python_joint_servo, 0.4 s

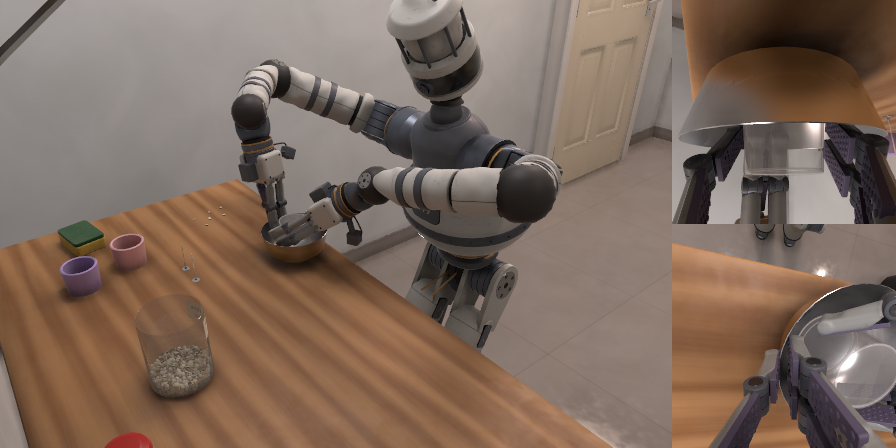R joints 135 35 72 95 -56 -80 45, 411 -107 53, -4 22 -97, -17 96 22, 6. L joints 130 36 70 123 -110 -26 42, 407 -51 55, 37 -73 -58, 89 45 0, 72. Torso joints 416. Camera 895 816 616, -50 -72 -49, -81 58 -3
right.servo_j([2.361, 0.611, 1.263, 1.651, -0.981, -1.393, 0.781])
right.gripper.move(0.006)
left.servo_j([2.276, 0.633, 1.215, 2.145, -1.912, -0.456, 0.741])
left.gripper.move(0.072)
torso.move(0.416)

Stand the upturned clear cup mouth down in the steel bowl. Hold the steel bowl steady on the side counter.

right.servo_j([2.360, 0.610, 1.262, 1.650, -0.981, -1.394, 0.781])
right.gripper.move(0.000)
left.servo_j([2.393, 0.736, 1.197, 2.211, -1.709, -0.460, 0.595])
